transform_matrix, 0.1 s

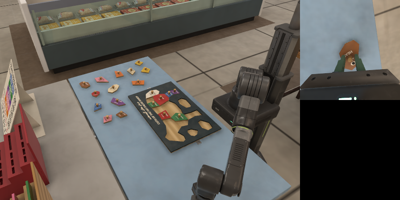R 654 388 24, 0 -1 -100, 21 98 -1, 28. Base. Camera 1024 684 945, -36 -68 -64, -88 47 -1
matrix: -0.977 0.214 -0.004 0.654 0.214 0.977 -0.006 0.388 0.002 -0.006 -1.000 0.024; gripper: 0.028
base: 0.000 0.000 0.000

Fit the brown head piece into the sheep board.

matrix: -0.977 0.214 -0.002 0.654 0.214 0.977 -0.004 0.388 0.001 -0.004 -1.000 0.024; gripper: 0.000
